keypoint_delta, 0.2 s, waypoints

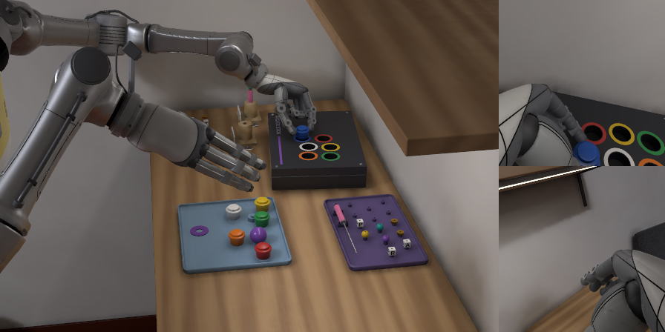R -47 557 1084, 56 66 50, 68 -2 -74, 104, tips 9 -10 133, 25 112 135, 7 113 135, -11 113 131. L 102 836 1763, 27 78 -57, -88 -4 -48, 17, tips 15 -26 134, 16 -72 135, 7 -48 73, -11 -44 65. Base. Camera 1680, -1 47 88, 100 2 0

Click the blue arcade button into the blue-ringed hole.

R500500500500500500500500500 L500507500514501507487499492t499496499i501504499m500500500r500500500 B500500500
